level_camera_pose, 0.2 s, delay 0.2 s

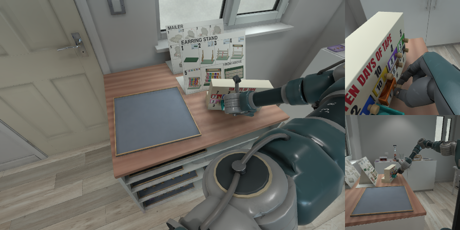R 340 535 544, 3 76 64, 100 0 -5, 0, tips 16 37 124, 17 57 125, 6 45 63, -10 43 56, -22 42 51. Base. Head -50 48. Camera 1421, 0 74 67, 100 0 0
R585634386503576564600500495000t500500500i500500500m500500500r500500500l500500500 B500500500 E500500

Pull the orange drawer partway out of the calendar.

R585634383503577564600500495000t502527488i504473487
